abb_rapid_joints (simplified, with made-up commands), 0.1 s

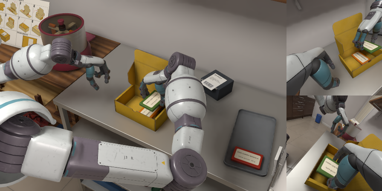R joints 78 44 -52 94 95 -78 -52, 707 -161 122, 0 1 -100, -1 100 1, 70, tips 21 12 153, 30 103 155, 6 103 155. L joints 58 41 -40 129 34 -85 58, 629 82 138, 2 -24 -97, -100 6 -4, 22, tips 22 -29 153, 22 -88 155, 8 -54 93. Torso joints 473. Base. Camera -144 -808 1085, 58 48 -66, 63 -78 -2
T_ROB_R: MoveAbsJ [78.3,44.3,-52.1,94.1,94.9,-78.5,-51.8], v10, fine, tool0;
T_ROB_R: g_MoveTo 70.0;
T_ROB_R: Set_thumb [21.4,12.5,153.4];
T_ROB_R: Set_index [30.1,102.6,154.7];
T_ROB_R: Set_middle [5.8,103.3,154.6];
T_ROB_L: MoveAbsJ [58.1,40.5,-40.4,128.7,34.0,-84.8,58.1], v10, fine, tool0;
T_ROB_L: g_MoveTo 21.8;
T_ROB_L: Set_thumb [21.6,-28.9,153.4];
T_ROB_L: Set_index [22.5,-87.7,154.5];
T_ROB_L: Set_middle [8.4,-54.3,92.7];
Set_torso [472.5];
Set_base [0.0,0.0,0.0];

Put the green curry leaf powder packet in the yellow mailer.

T_ROB_R: MoveAbsJ [78.6,42.3,-52.7,93.4,94.4,-78.8,-52.5], v300, fine, tool0;
T_ROB_R: g_MoveTo 55.2;
T_ROB_R: Set_thumb [22.2,22.4,153.2];
T_ROB_R: Set_index [30.0,95.4,154.5];
T_ROB_R: Set_middle [5.8,100.5,154.3];
T_ROB_L: MoveAbsJ [58.1,40.4,-40.4,128.9,33.9,-85.0,58.2], v20, fine, tool0;
T_ROB_L: g_MoveTo 21.9;
T_ROB_L: Set_thumb [21.5,-29.2,153.2];
T_ROB_L: Set_index [22.4,-87.4,154.5];
T_ROB_L: Set_middle [8.0,-54.4,92.2];
Set_base [0.2,0.2,0.0];
